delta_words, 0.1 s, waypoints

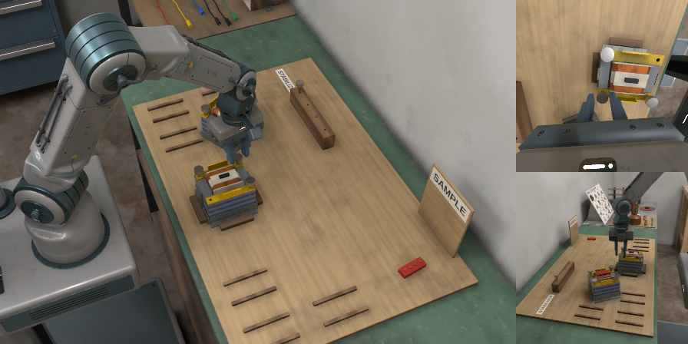R -51 1019 938, 0 100 1, -84 0 -55, 28. Base. Camera 1138, 0 76 66, 100 1 0

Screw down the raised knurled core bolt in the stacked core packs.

R right 0 ccw 45 B500500500
